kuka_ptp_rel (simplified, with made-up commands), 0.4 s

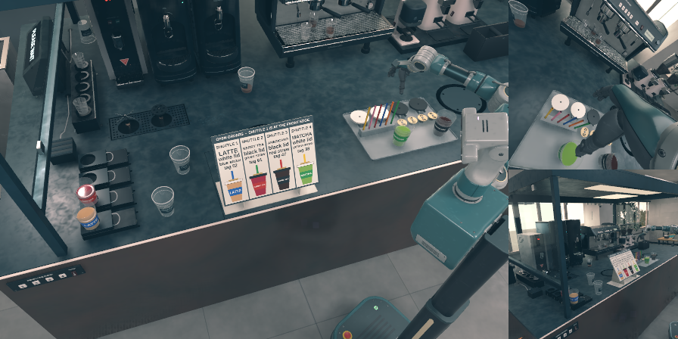R joints 119 70 -114 83 72 -67 48, 601 -477 334, 1 1 -100, 86 -52 1, 96, tips 15 -13 123, 24 106 124, 6 106 125, -10 40 66, -21 39 60. Torso joints 847. Base. Camera -94 893 1438, 49 -41 -77, -64 -77 0

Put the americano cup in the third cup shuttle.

PTP_REL {A1 -0.07, A2 -0.12, A3 -0.01, A4 -0.14, A5 0.04, A6 0.05, A7 -0.01}
SET_base({forward -61.2, left -45.2, turn_left -4.33})
